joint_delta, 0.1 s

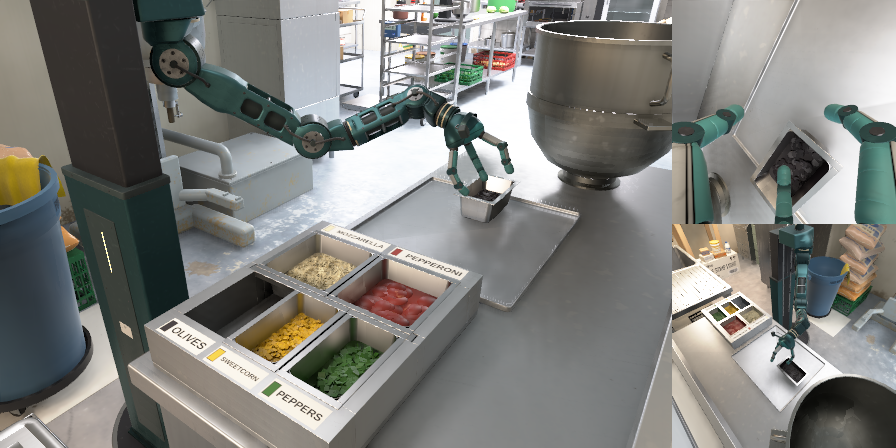R joints 47 51 63 -52 -57 -132, 448 -588 992, -1 -57 -82, 0 82 -57, 104, tips 0 -60 152, 53 30 153, -52 30 153. Torso joints 618. Base. Camera -639 -982 1446, 71 54 -46, 60 -80 -1

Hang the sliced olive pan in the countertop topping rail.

R501498505503499497501t500500500i500500500m499501500 B543500500
